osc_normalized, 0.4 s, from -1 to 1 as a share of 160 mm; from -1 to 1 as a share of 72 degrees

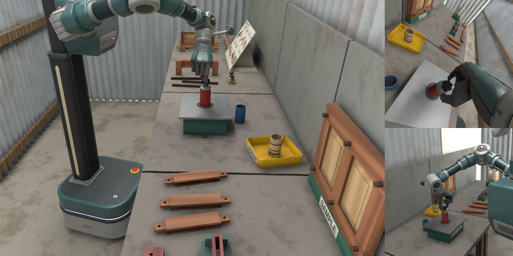R 544 -33 193, 1 0 -100, 20 -98 0, 27, tips 15 18 125, 15 76 126, 6 44 69, -10 41 62, -22 40 56. Base. Camera 826 -1180 634, -24 84 -48, 96 29 1

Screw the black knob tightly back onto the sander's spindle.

[0.008, -0.004, 0.002, -0.003, -0.006, 0.611, 0.42, 0.000, 0.000, 0.000, 0.000, 0.000, 0.000, 0.000, -0.001, 0.013, 0.001, -0.001, 0.014, 0.008, -0.009, 0.023, 0.000, 0.000, 0.000]
